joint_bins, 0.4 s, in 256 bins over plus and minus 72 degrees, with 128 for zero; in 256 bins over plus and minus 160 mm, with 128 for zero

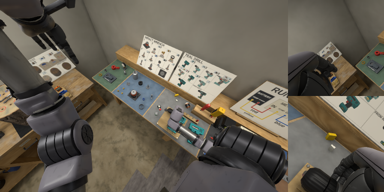R joints -29 16 106 -22 -76 93, 242 -447 887, -1 3 -100, 18 -98 -3, 36, tips 16 19 124, 23 71 126, 5 71 125, -12 43 56, -28 40 51. L joints 83 -23 67 162 115 -170, 621 -50 1498, 0 0 -100, -100 0 0, 96, tips 15 12 123, 26 -105 124, 5 -106 125, -16 -106 122, -40 -102 103. Torso joints 789. Base. Head -42 61. Camera 209 -44 1725, 36 -33 -87, -67 -74 0

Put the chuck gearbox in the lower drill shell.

129 127 124 127 131 129 57 128 128 128 128 128 128 128 128 128 128 128 128 128 128 128 128 128 128 128 128 128 255 128 128 128 128 128 128 128 128 128 128 128 128 128 128 128 128 128 128 128 128 128
